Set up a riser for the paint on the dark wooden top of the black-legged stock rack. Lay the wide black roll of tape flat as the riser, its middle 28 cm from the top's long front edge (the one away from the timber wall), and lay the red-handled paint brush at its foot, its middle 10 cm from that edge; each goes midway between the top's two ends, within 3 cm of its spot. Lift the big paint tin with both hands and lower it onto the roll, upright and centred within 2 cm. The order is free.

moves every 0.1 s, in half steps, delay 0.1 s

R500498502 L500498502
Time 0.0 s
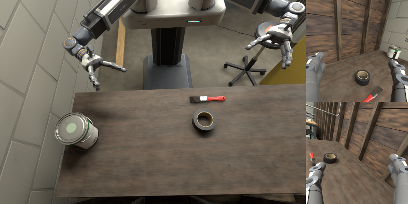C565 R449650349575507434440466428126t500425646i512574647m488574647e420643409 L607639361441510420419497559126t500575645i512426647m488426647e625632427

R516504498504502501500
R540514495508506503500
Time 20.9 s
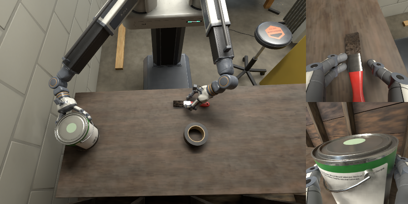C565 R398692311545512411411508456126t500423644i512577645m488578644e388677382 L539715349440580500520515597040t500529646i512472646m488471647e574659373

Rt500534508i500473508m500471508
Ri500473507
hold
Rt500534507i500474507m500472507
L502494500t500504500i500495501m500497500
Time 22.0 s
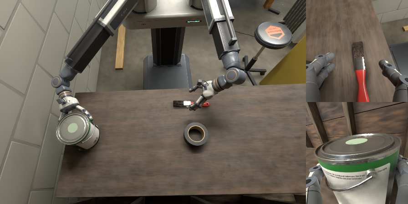C565 R401692311543512411410508458126t500428646i512581643m488582642e391677383 L540699346435576498516517597094t500556646i512445647m488445647e577650372

R576498497 L438450467501486528500
R578498496 L429458466499486528500
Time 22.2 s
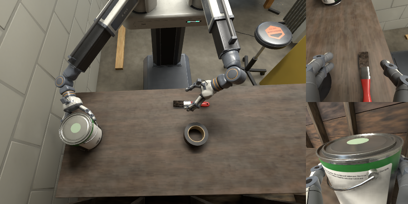C565 R406692311542512410409508458126t500429647i512583642m488584642e395676384 L533693343429570495510517598098t500558646i512444646m488443647e576647371

R580498498 L425468467499486528500
R578498498 L421476467499488528500
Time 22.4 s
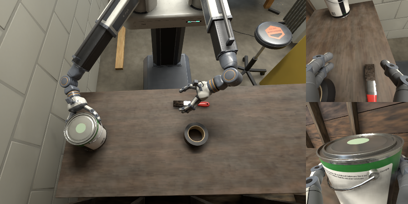C565 R412692311542512410409508459126t500430647i512583642m488584641e401676384 L525689339423563491503518598098t500558646i512443646m488443647e573647369

R578498498 L421484465499486528500
R577498501 L421490465499486528500
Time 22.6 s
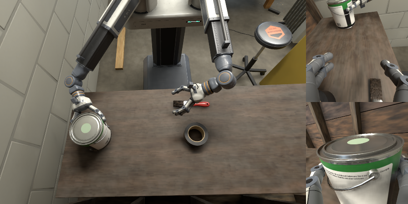C565 R418692311542512410409508459126t500430647i512583642m488584641e406676385 L517687335417555488497517598098t500558646i512443646m488443647e569648368

R579498500 L419496466499486528500
R577498501 L419500466499486528500
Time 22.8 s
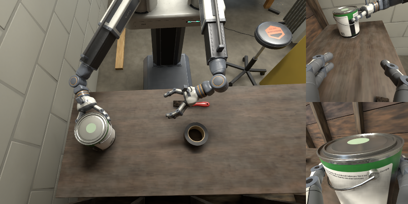C565 R424692311542513410409508459126t500430647i512584642m488584641e411676385 L508686331413546483490516598098t500558646i512443646m488443647e564652366

R572496499 L419508466499486528500
R566496500 L421514467499486528500
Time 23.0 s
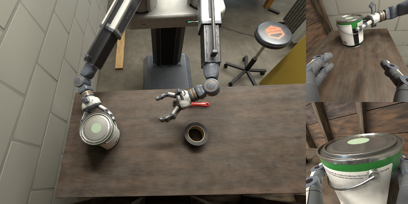C565 R429692311542513410409508459126t500430647i512584641m488584641e416675386 L499686327410537479484515598098t500558646i512443646m488443647e558656364

R563498500 L422518469499486528500
R559498501 L426520471499488526500
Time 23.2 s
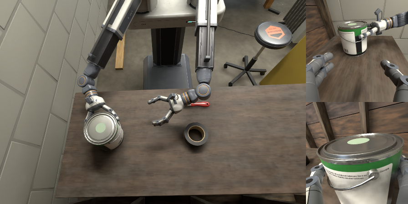C565 R434692311542513410409508459126t500430647i512584642m488584641e421675386 L490688323408528475477513597098t500558646i512443646m488443647e552662363

R553496502 L434518474499490522500
R548496500 L445518477500490518500
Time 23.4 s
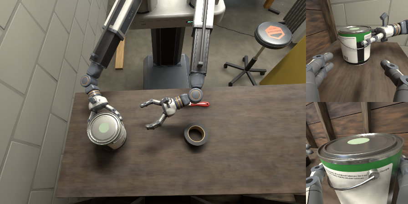C565 R438692311542513410409508459126t500431647i512584641m488584641e424675386 L482690320406520471473510596098t500558646i512443646m488443647e546669361

R542496501 L458518483499494512500
R538496501 L469516490499496508500
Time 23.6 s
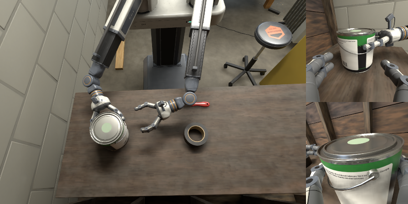C565 R440692311542513410409508459126t500431647i512584642m488584641e426675387 L476693317406515468469508595098t500558646i512443646m488443647e540674360

R530496500 L485508496
hold
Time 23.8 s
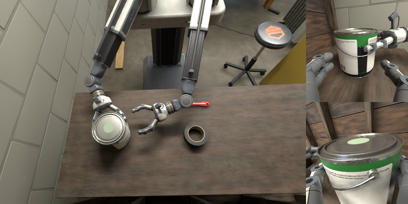C565 R442692311542513410409508458126t500430647i512583642m488584641e428675387 L473694316406512467468508594098t500558646i512443646m488443647e537677359

L502496502500500500500
Rt500528505i500467511m500466511
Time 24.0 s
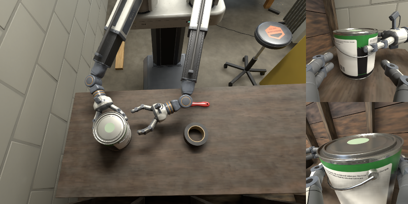C565 R443692311543513410410508458126t500430647i512583642m488584642e429675386 L473694316407512467467508594098t500558646i512443646m488443647e536678359

Li500499500
Lt500507499i500492500m500493499
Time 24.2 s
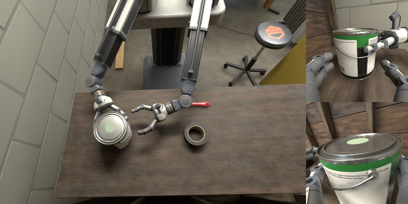C565 R443692311543513411410508458126t500429647i512582642m488583642e429675386 L473695316407512467467508594098t500558646i512443646m488443647e536678359

Ri500469509m500468510 Lt500522494i500477495m500477495
R512496502 Lt500535486i500468489m500464487
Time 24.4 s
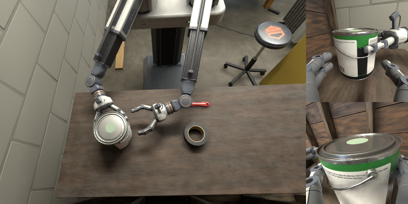C565 R443692311543513411410508458126t500429647i512582643m488583642e429675386 L473694316407512467467508594107t500562645i512438647m488439647e536678359

Lt500533483i500464483m500464483
Lt500522487m500476486
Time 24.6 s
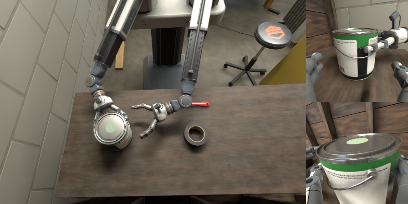C565 R444692311543513411410508458126t500429647i512582643m488582642e429675386 L473695316407512467467508594126t500585637i512417640m488415640e536678359

Lt500511491
Lt500505495
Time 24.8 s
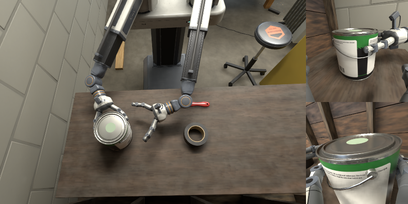C565 R444692311543513411410508458126t500429647i512582643m488582642e429675386 L473694316407512467468508594126t500597631i512400631m488400631e536678359

Lt500503497
R510496501t500531505i500471509m500470509 L500498502t500498502i500504502m500505503
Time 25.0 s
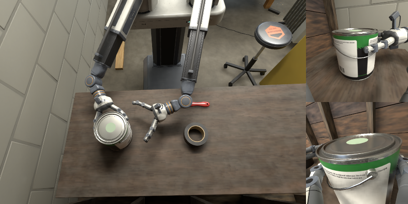C565 R444692311543513411410508457126t500429647i512581643m488582642e429675386 L473694316407512467468508594126t500600627i512399629m488398629e536678359

R508496501 L486500498500498500500t500489510i500513508m500513509
R506496499 L469504494500494500500t500488510i500513508m500513508
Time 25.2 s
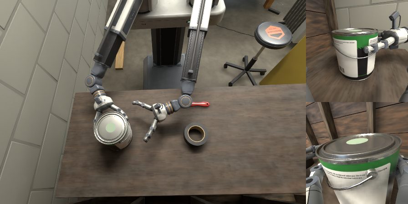C565 R444692311543513411410508457126t500428646i512581643m488582642e429675386 L473695316407512467467508594126t500601627i512399630m488400630e536678359

R504496500 L454506490500492500500t500494505i500501501m500501501
R502496498 L448508486500490500500t500491505i500507504m500507503
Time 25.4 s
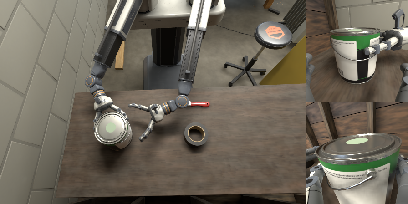C565 R444692311544513411410508457126t500428646i512581643m488582643e429675386 L468696315407513464465508593126t500591635i512410636m488410637e533678359

R502498498 L448506484500492500500t500496503i500505503m500505503
R500498498 L452504484500492500500t500493504i500508504m500509504
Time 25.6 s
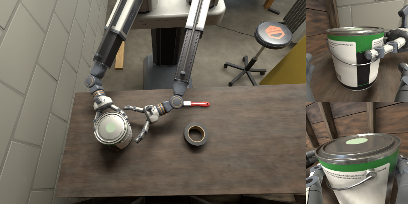C565 R443692311544513411410508457126t500427646i512580643m488581643e428675386 L462697313409513461462508592126t500588637i512411637m488411637e527680358

R500498496t500533505i500474508m500472509 L460502483t500486507i500513506m500513507
R498496496 L464502486t500498501i500501501m500501501
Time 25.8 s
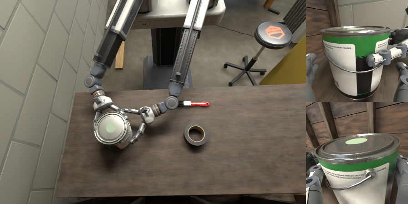C565 R443692311544512411410508457126t500427646i512580644m488581643e428675386 L457697311410513459460508591126t500584639i512415639m488416640e522680358

Rt500535506m500474509 L472502487t500494503i500504503m500503502
R498498496 L479500491t500508496i500494498m500494497
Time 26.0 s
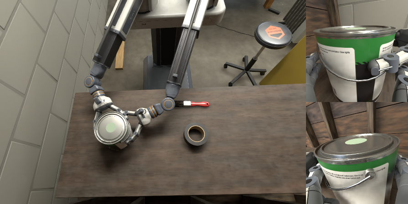C565 R443692311544513411410508456126t500426646i512579644m488580644e428675386 L454698309410513459460508591126t500580642i512419641m488419642e519681356

Rt500536506i500477507m500475508 L489498495i500496498
hold
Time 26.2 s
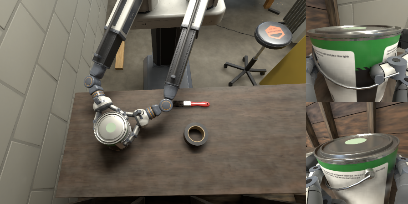C565 R443692311545512411411508456126t500426646i512579644m488579644e428675385 L452698308410513459460508591126t500582641i512417641m488417641e516681355

L500498502t500503498
Rt500537506i500478507m500477507
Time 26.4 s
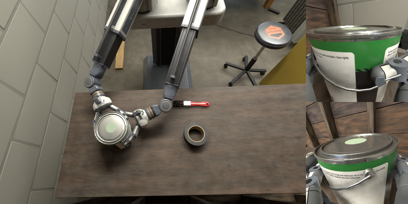C565 R443692311545513411411508456126t500426646i512579644m488579644e427675385 L452698308410513459460508591126t500586639i512415640m488415640e516681355

Lt500496503i500504503m500503502
Lt500490507i500512507m500511507
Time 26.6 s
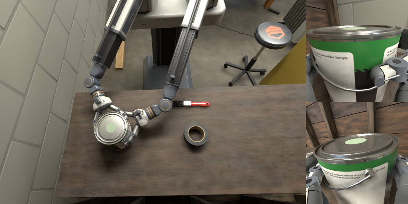C565 R443692310545513412411508456126t500426646i512579644m488580644e427675385 L451698309410513459460508591126t500586638i512414640m488415639e516681355

R498498498 Lt500489507i500512507
Lt500488504i500501500m500511505
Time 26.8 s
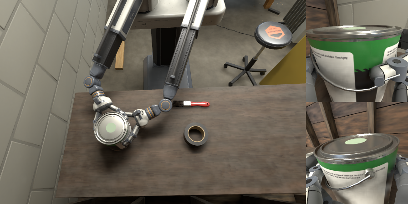C565 R443692310545512412411508456126t500426646i512579644m488580644e427675385 L452698308410513459459508591126t500581643i512419643m488420643e516681355

Rt500538506i500479507m500478507 Lt500490502i500499499m500499500
Lt500493502i500512504m500509503
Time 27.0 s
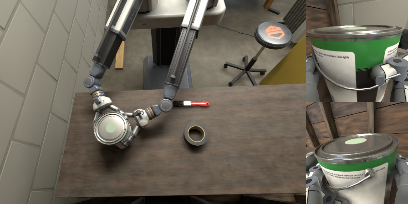C565 R443692310545512412411508456126t500426646i512579644m488580644e427675385 L452698308410513459459508591126t500576644i512419643m488422644e516681355

Lt500482506i500525509m500521507
Lt500471507i500534510m500531508
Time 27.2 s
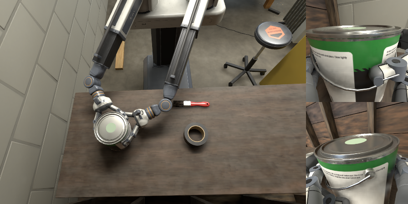C565 R443692310545512412411508456126t500426646i512579644m488580644e427675385 L452698308410513459459508591126t500576644i512419643m488421644e516681355

Lt500469507i500530508m500528507
Rt500539506m500478507 Lt500467507i500530508m500527507
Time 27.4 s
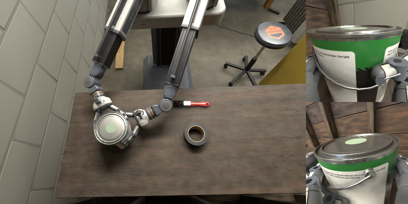C565 R443692310545512412411508456126t500426646i512579644m488580644e427675385 L452698308410513458459508591126t500576644i512422644m488424645e516681355

Li500529508
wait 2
R508498499500498500500 L489498509498504500500
R518498500500494500500t500540506i500480507m500479507 L482498516498508500500
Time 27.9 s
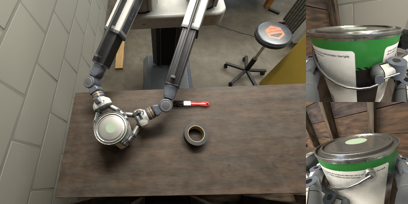C565 R443692310545512412411508456126t500427646i512580644m488580643e427675385 L452698308410513459459508591126t500575645i512421644m488424645e516681355

R528498501500492500500 L477498523500510500500t500469506i500532508
R534498500500492500500t500535504i500474508m500473509 L471498528500512500500t500471506i500534509m500531508
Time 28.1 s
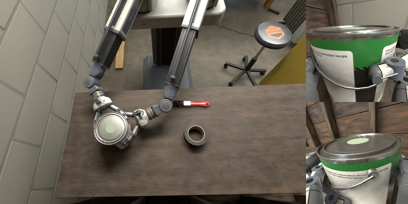C565 R444692311547512413412508454126t500431648i512584642m488585641e427675385 L451698309409512460461507592126t500572646i512418643m488421644e516681355

R536496498500492500500t500526504i500464512m500464512 L467496528498512500500t500471506i500533510m500531509
R536494496500492500500 L467492528498510500500
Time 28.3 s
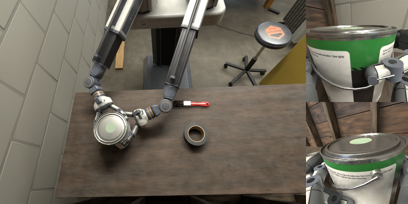C565 R445692311548512413412508453126t500435649i512589639m488589638e427675385 L451698310408512462463507593126t500569647i512415641m488417642e516681354

R536488496t500523503i500462514 L469486526
R536482496498492500500 L471480524498508500500
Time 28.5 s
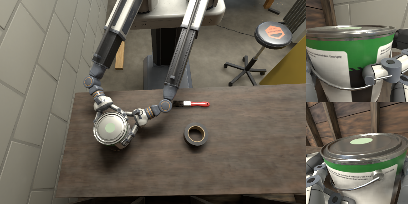C565 R445692311548513413412509452126t500436649i512589638m488590638e427675385 L450698310408513463463507593126t500567648i512412639m488415641e516681354

R535476494 L470474522
R535468494 L470466520
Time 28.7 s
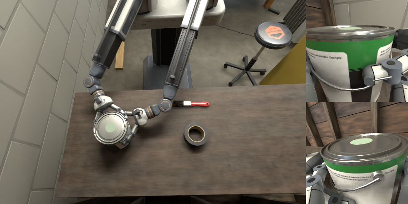C565 R445692311548513413412509453126t500436648i512589638m488590638e428675386 L450698311408513463463506593126t500567648i512412639m488415641e516681355

R533460494 L470458520
R533456494 L468452520
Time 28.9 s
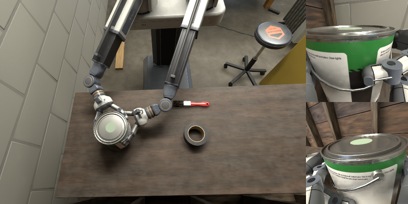C565 R445690311548513413412509453126t500436648i512589638m488590638e428673386 L451697311408513463463505593126t500567648i512412639m488415641e516680355

R533454494 L468452520
R532456494 L468454520
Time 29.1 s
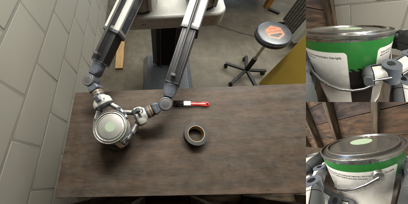C565 R446688311548513413412509453126t500436648i512589638m488590638e428671386 L451694311408513463463504593126t500567648i512412639m488415641e516677356

R532466494 L468462520
hold
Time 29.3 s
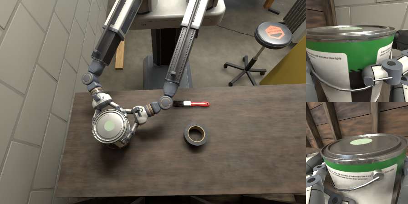C565 R446685312548513413412509453126t500436648i512589638m488590638e428669386 L451691311408513463463504593126t500567648i512412639m488415641e516675356

L468480518
hold
R535482492 L472478518
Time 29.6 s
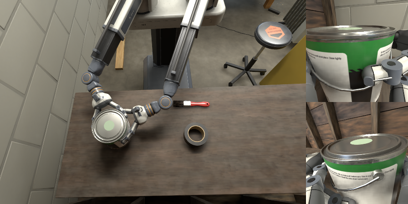C565 R445685312548513413412509453126t500436648i512589638m488590638e428668386 L451691311408513463463504593126t500567648i512412639m488415641e516674356

R545478492 L482476518
R560474493 L496472519492508499500
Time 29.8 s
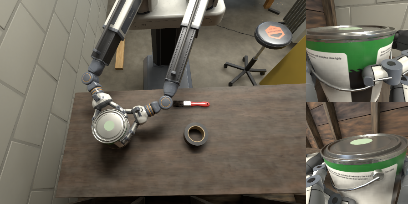C565 R446685311548513413412509453126t500436648i512589638m488590638e428668386 L451691311408513463463504593126t500567648i512412639m488415641e517674356

R572470493496490500500 L512466519492506499500
R582466492496488500500 L522464517492504499500
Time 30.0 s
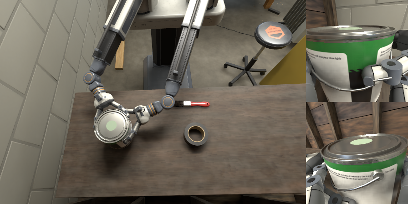C565 R449684311548513413412509452126t500436648i512589638m488590638e431668386 L454690311408513462462504593126t500567648i512412639m488415641e519674356

R592464493498484500500 L532462516492500499500
R602462493498482500500 L540458517492498499500
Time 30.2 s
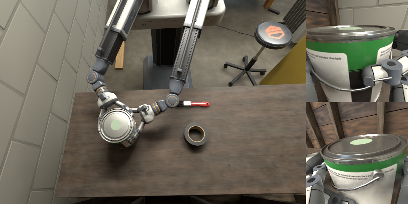C565 R455682311550513414413509451126t500435648i512589639m488590638e434666386 L460688311409513460461504592126t500567648i512412639m488415641e523672357

R612458494496480500500 L553454518492496499500
R620456493496478500500 L561452517492494499500
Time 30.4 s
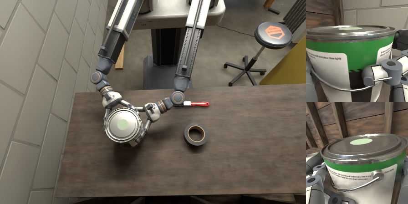C565 R463680311553514417415509447126t500435648i512589639m488590638e439664385 L468686311411513457457504590126t500567648i512412639m488415641e528670360

R626454494496476500500 L564452514492492497500
R630454494496476500500 L568452514492492497500
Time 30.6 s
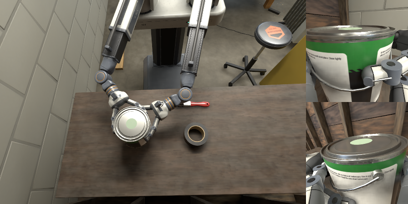C565 R472677311558514420419508443126t500435648i512589639m488590638e444662384 L478683311413513452452504588126t500567648i512412639m488415641e535668363

R632458496496476499500 L570454513492492499500
R633462498496476499500 L570460511492494499500
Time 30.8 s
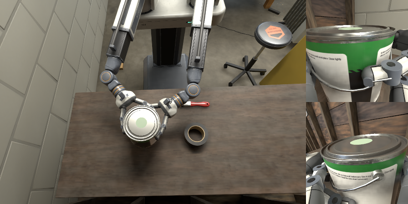C565 R483674310563513423422508438126t500435648i512589639m488590638e450660382 L488680311416514447447504585126t500567648i512412639m488415641e542665366

R633468498498478500500 L570466511492494497500
R635472497498478500500 L570470510492492497500
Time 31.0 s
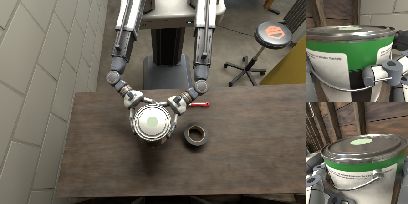C565 R491673310566513426425509435126t500435648i512589639m488590638e456658380 L496679311418513444444504582126t500567648i512412639m488415641e550663369

R635476499496476499500 L572474509492492497500
R633480500496476499500 L569478508492492497500
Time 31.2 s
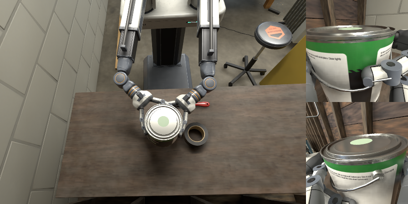C565 R504671310571514430429509430126t500435648i512589639m488590638e463657378 L509677311423513438438504578126t500567648i512412639m488415641e557662372

R631482500498476500500 L565480506492494497500
R625482501498478500500 L561480507494494497500
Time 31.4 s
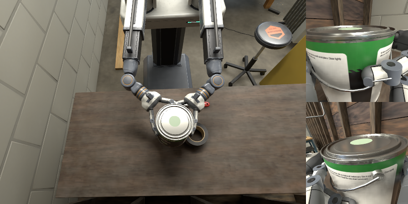C565 R515671309575513435433509426126t500435648i512589638m488590638e470657376 L520677310426513434433504575126t500567648i512412639m488415641e564662375

R619482503496480499500 L555480505493494495500
R611484504496480499500 L549482504493496495500
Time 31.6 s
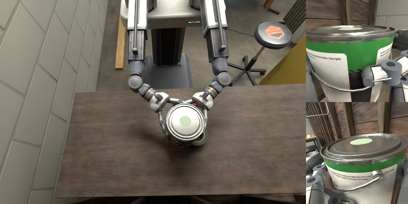C565 R524671309578514438437509423126t500435648i512589639m488590638e476657373 L529677310430513430430504571126t500567648i512412639m488414641e570662377

R603488503498482498500 L541486503491500495500
R595494504498486498500 L531492502492502497500
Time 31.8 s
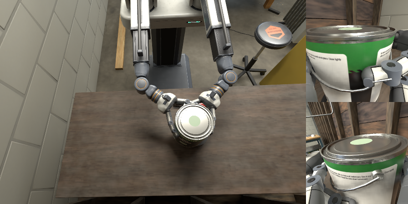C565 R531671309580513441440508421126t500435648i512589639m488590638e482657371 L536677310432513428428504569126t500567648i512412639m488415641e575661379

R577508507 L512506502
R559518507 L497516504
